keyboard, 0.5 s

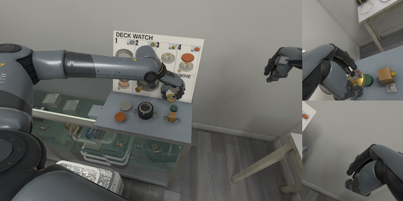R 383 313 369, 7 98 20, 30 -21 93, 9, tips 17 34 123, 25 59 124, 6 59 125, -14 59 121. L 90 491 438, 1 100 0, -99 1 -16, 38, tips 17 -18 124, 26 -73 125, 6 -73 125, -14 -43 56. Base. Head 22 50. Camera 591, 0 77 64, 100 0 0

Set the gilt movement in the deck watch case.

L> a69 f2 s4 e38 x15
